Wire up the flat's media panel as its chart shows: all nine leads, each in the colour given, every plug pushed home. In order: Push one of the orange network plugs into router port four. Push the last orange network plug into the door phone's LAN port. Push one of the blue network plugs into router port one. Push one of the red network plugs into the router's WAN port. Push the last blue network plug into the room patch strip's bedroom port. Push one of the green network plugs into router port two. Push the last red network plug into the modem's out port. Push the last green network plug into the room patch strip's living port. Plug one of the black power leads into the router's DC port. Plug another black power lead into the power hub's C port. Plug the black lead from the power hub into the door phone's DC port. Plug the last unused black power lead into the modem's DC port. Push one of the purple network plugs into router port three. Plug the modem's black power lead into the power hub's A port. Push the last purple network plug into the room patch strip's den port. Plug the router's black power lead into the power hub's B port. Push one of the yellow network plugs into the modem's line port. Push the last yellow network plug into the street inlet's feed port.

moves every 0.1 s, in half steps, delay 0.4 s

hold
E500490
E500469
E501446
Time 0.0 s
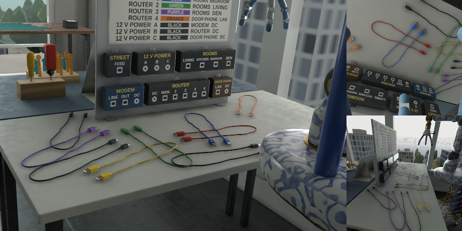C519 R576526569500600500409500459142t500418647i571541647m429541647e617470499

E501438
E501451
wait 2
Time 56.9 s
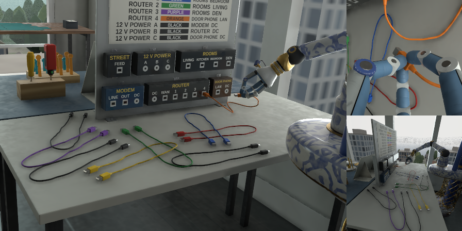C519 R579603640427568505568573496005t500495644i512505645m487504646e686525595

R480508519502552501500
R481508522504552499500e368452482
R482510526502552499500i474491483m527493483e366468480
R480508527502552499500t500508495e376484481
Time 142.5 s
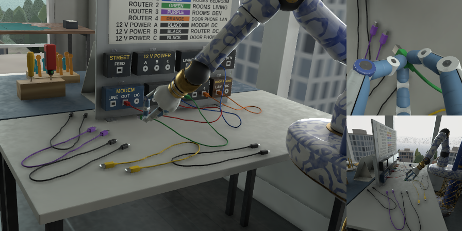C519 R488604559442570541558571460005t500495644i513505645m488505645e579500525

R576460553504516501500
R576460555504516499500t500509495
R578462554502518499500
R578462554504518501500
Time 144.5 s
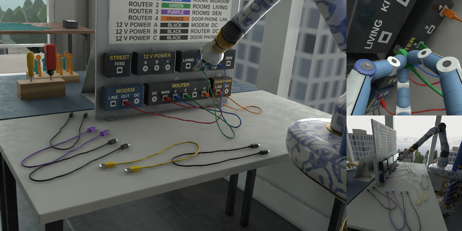C519 R530576631462565566535576445005t500495644i512506645m488505645e597486543

R499500502t500506496
R497500510503498503500
R490500514506496508500t500506497m528493482e499504516
R488500513504496507500e498504514
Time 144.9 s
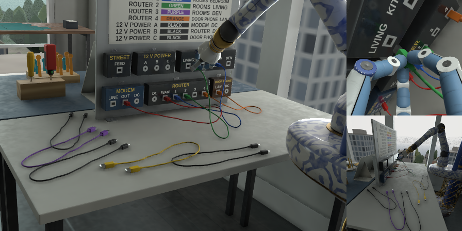C519 R528575633461564566535576446005t500495644i512506645m488505645e596487544

R491498510e499504510
R493498508t500506497e498504506
R493498508t500505497
R493500510
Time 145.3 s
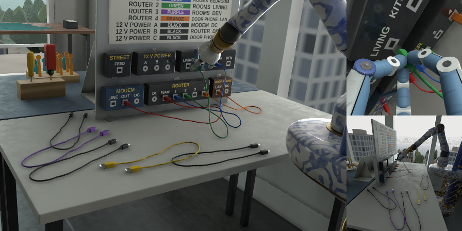C519 R527576635459562567533578448005t500495644i512506645m488505645e595487545

R493500510
R495500509
Rt500504498
hold
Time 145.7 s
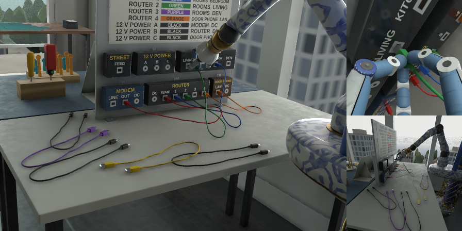C519 R525576637458561567533579448005t500495644i512506645m488505645e595488547

Ri473492482m529493481
Rt500506497i468489477m533490476
R496500507t500508496i466488474m535489473
R492500512t500508495i467488475m534489474
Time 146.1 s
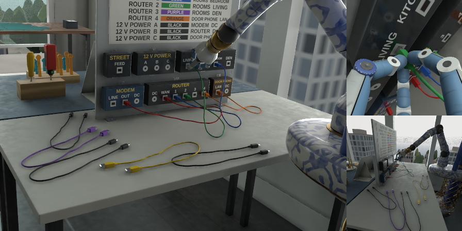C519 R525576638458561567533579448005t500495644i512506645m488505645e594489547

R492502514i468489476m533490475
R491502516t500507496
R488502519t500506497m534490475
R488504519
R491502516t500515489i472484480m528485480
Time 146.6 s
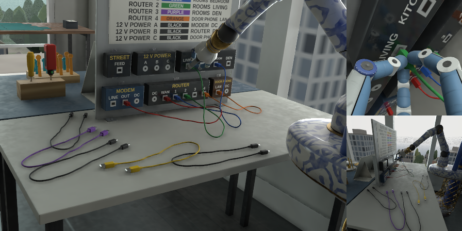C519 R524576638458561567533579448004t500496643i512506645m488506645e593490547

hold
hold
R496502505t500512492i475486483m524486483
R501502498t500505497i489494494m511494494
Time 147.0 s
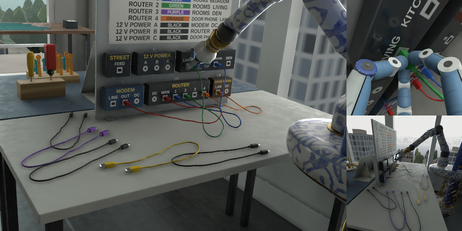C519 R524576640458562566533579448004t500497643i512507645m488507645e592491547

R502502499t500499500i500501500m500501500
R502502499t500499500m500501500
R503500497t500499500i501502500m499502500
R507500492t500498500i501502500m499502500
R516492475t500495500i503503500m497503500
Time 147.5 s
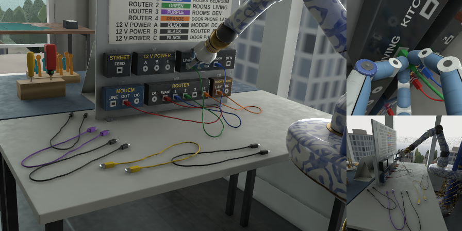C519 R524576639458561567533579448004t500498642i513506645m488506645e593490548

R527482456500502500500t500485502i507505500m493505500
R545478430499512498500t500485503i505504501m494504501
R555480410499526498500i502502501m497502501
R558494400498540499500
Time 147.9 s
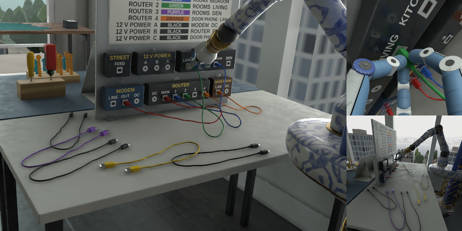C519 R525576638458561567533579448010t500495643i515508646m485507646e594489548

R561514399497550497500t500498501
R555526404495556496500
R548534406495558496500e482512463
R540538412495558496500t500499500e466522465
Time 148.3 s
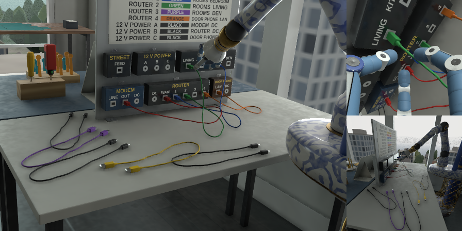C519 R533571624464561570528579445029t500480646i520512646m480512647e600482534

R537538415495558496500e458526471
R536538419494560498500
R534540420496558499500
R534542420496558499500
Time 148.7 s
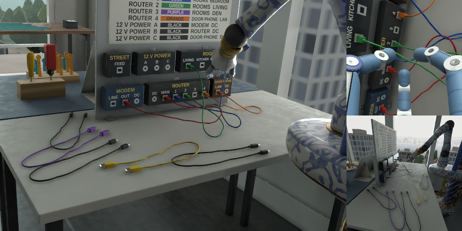C519 R546576603493564577504577436029t500478646i520512647m480512647e602481524

R536540421496558501500
R539542417495558503500
R541546416495558503500
R544554415496556501500
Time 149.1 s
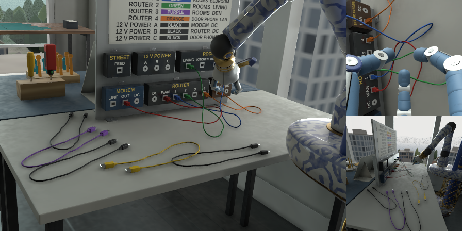C519 R555585585525566571477575438030t500477646i520512647m480512647e593487519

R544562419496552501500e473524528
R541566445497544503500e474520555
R534566475497532503500e474524555
R524554490498518501500e477522535
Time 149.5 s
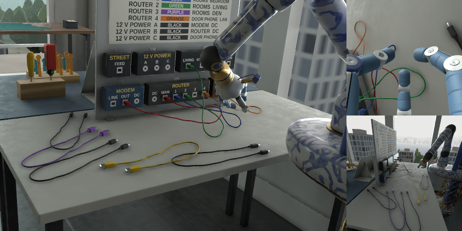C519 R565594566551569552451573452030t500477646i520512647m480512647e586493516

R515538500
R508520502498502501500
hold
hold
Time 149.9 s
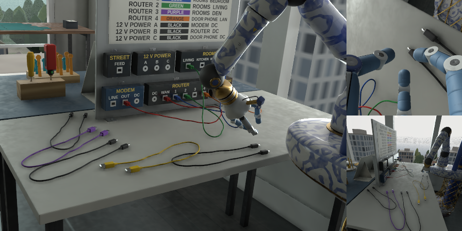C519 R574609553563570533437571469030t500477646i520512647m480512647e580499524

R500506506
R499514516
R499522525500502500500
R500528527
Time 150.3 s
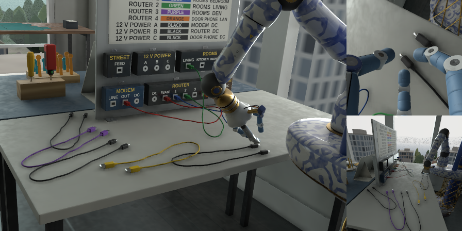C519 R576614553564571530436571470030t500477646i520512647m480512647e578501526

R500528523
R500526515
R500522506
R499516502
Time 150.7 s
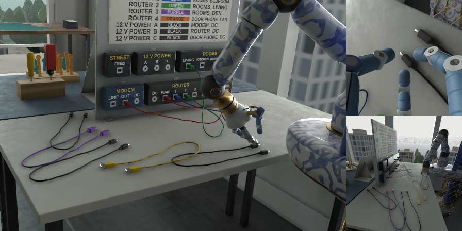C519 R576617557564571530436571471030t500477646i520512647m480512647e576504528

R500510500
R500508500
hold
hold
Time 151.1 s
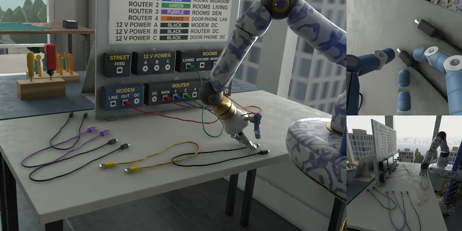C519 R576623560564570530436571471030t500477646i520512647m480512647e573508529

hold
R502504501498496499500t500505500i496499500m504500500
R504506501498494499500
R504506501500496500500t500505500i496500500m504500500
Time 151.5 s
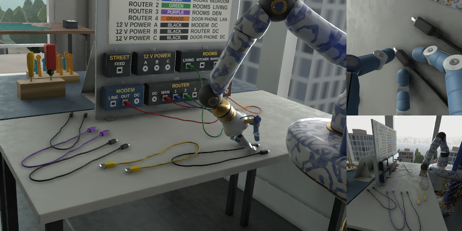C519 R575624560564571530436571471028t500477646i520510646m480509646e572509530

Rt500505500i496500501m504501501
R503502503t500505500m503501501
Rt500505500i496500501m504501501
Rt500505500i496500501m504500501
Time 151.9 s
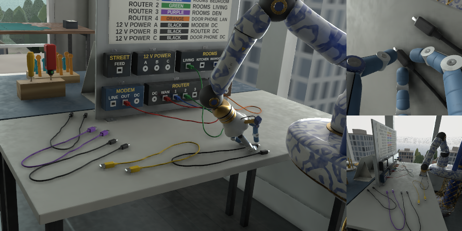C519 R575625560563571531437571468020t500481646i516507646m484507645e572509529

R502502501t500505500i500502500m499503501
Rt500505500
R502500501t500501499i497500499m503501499
R500488500t500503497i491497497m508498497
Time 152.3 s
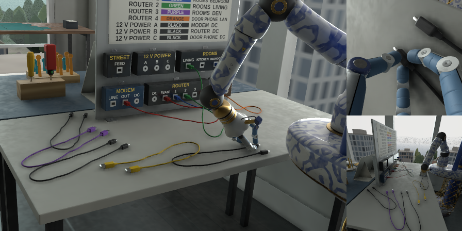C519 R576625561563571531437571468012t500487646i513505647m487505646e572509529

R499472502t500506496i487494494m513495494
R495450503t500508496i486493493m514493493
R488438505
R481444507i486495493
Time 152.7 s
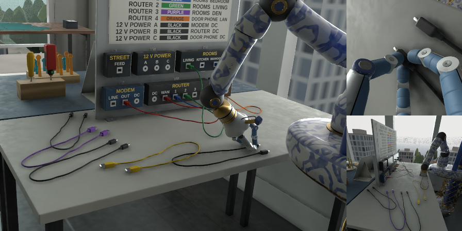C519 R576624561563571531437571468010t500491646i513506647m487506646e572509529

R478456510t500505497m514495493
R481470509m514496493
R486480504
R493490502
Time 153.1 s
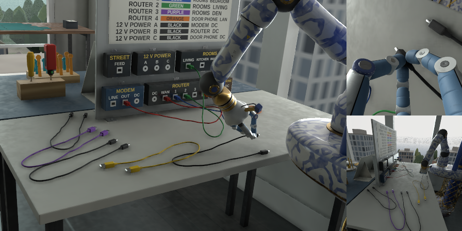C519 R574613561563571531436570468005t500494645i512504646m488504646e577503530

Rt500504498i485496493
hold
R500500500i485496492
R496500501500498500500t500506497i483494490m517494491
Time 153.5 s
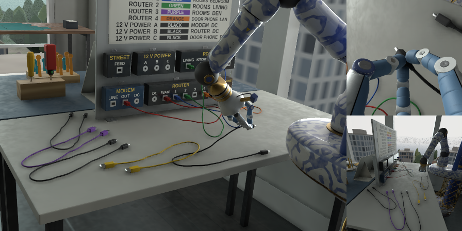C519 R570607563563571531436570468005t500494644i512504646m488505646e579500530

R479496506500492500500t500512493i476490484m524490485
R458490515501482498500t500513492i475490483m525490483
R433484522501468498500i474490483
R417480526502458499500m525490483
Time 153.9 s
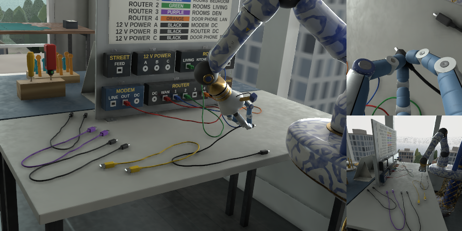C519 R570607563563571531437571468005t500494644i512504646m488505646e579500530

R416480525502452499500t500511493
R421482527502448499500
R428482525502446501500i474490482e502500480
R431484524502446501500e506494479
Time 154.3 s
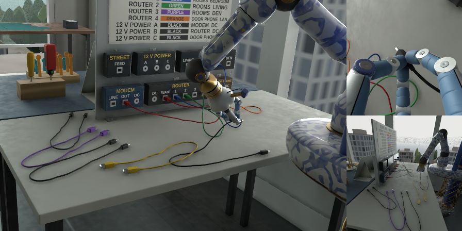C519 R558604567557570543444572458003t500495643i511504646m488504646e577502530

R433486524504448501500
R434488527504448501500
R439490530504446501500t500510494m526491483
R440492535502446501500
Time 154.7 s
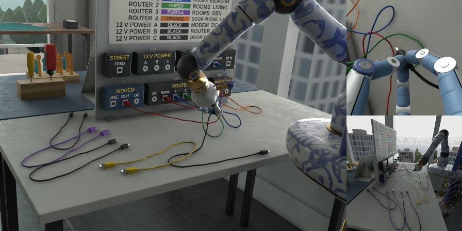C519 R540600573538568562465573441003t500495643i511504646m488504646e576504526

R442498541502448501500
R442502548504448501500
R445508555503446503500i473491482
R447514562503446503500
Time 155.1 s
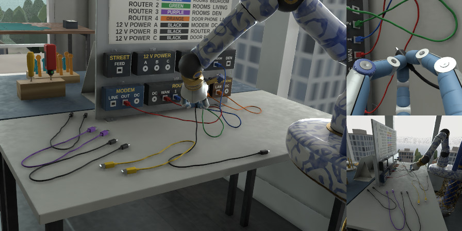C519 R525598580511567574491575434003t500495643i511504646m488504646e578502525

R448520572503448503500
R448526579501452502500
R455526574499466502500m527491483e478534525
R465522563499480502500t500510495m527491482
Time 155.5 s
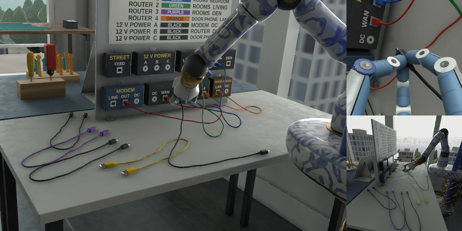C519 R512599591482564574516576438003t500495643i511504646m488504646e578501528

R473516544499490502500t500509495
R482510532499496502500i472491482
R491504518
hold
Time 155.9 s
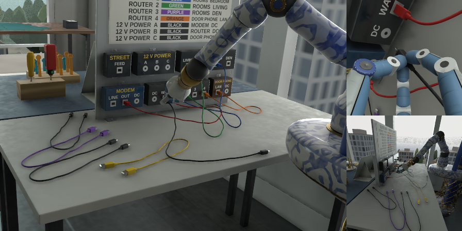C519 R500604607461564567533577446003t500495643i511504646m489504646e574507534

R500498500m527492483
hold
hold
R499500504503500503500i473492482m527492482
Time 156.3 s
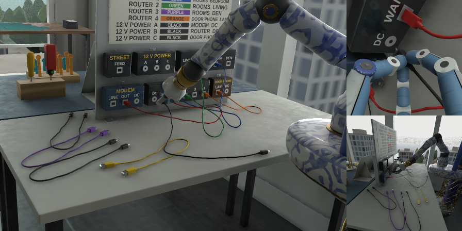C519 R497606612458563565535577447003t500495644i511504646m489505646e572511538

R496502505507500504500t500508495
R494502505507500504500
R496500505505502504500
R499500504504500501500
R500500500t500508496i472492482
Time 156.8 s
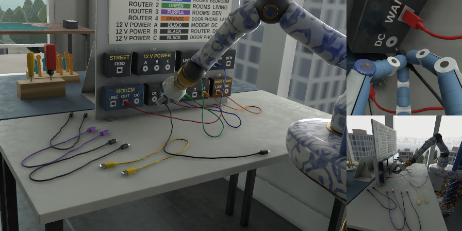C519 R497606613458562566534578448003t500495644i511505646m489505646e572512538

hold
Rt500507496
hold
R499500504496500499500
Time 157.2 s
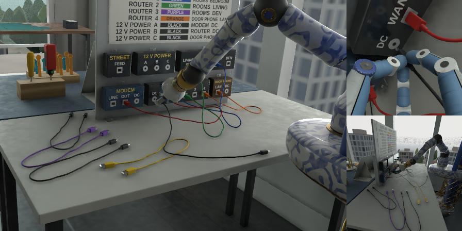C519 R496606614457559568532581451003t500496644i511505646m489505646e570514537

R498500508492498498500m528492482
R497500510
R495500509i472492481
R494500507
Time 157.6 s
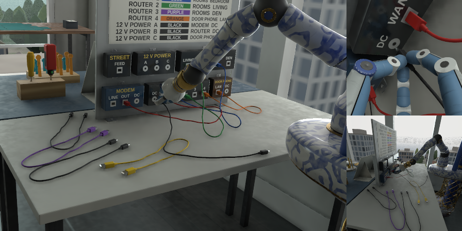C519 R496606614457558569532581451003t500495644i511505646m489505646e570514537

R496500507
R498498508
R498498508t500506496
R498500506t500504498i472491481
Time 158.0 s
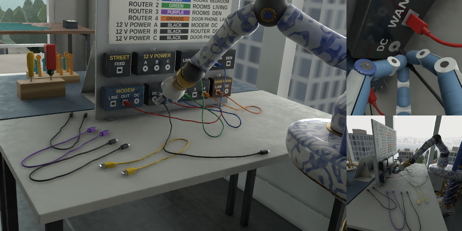C519 R495607615457561566533579449003t500495644i511505646m489505646e571514539

Ri472492481
Rm528492481
hold
Rt500506497i468489476m533490476
